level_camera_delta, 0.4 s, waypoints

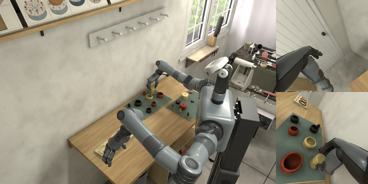R 149 1223 1699, 0 100 0, -93 0 -38, 34, tips 18 21 124, 26 72 125, 6 71 125, -14 43 56. L -96 939 748, 0 100 1, 74 0 67, 96, tips 17 13 122, 29 -106 123, 6 -107 125, -18 -107 121. Camera 2169, 1 60 80, 100 -2 0

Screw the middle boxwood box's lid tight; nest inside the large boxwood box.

R500512500500500500485t504537486i498480494m500481493r500500500 L500500500
